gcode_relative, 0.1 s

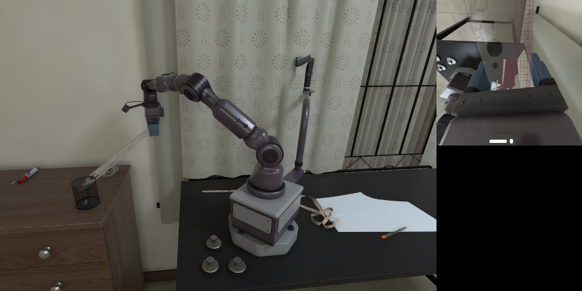R 505 61 298, 0 0 -100, 85 -53 0, 71. Camera -315 661 607, 58 -73 -36, -78 -62 1

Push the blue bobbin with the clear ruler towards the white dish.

G91 G1 X-0.8 Y-1.4 Z-0.6 A0.0 B0.0 C0.0 S66.0
